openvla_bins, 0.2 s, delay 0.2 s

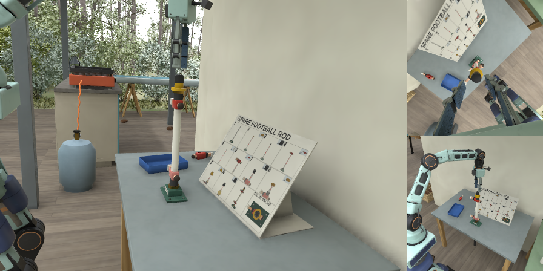R -72 -231 954, -7 97 23, -23 21 -95, 56. Base. Camera 453, 7 -97 -23

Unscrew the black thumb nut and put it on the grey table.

127 141 130 128 128 128 104 128 128 128
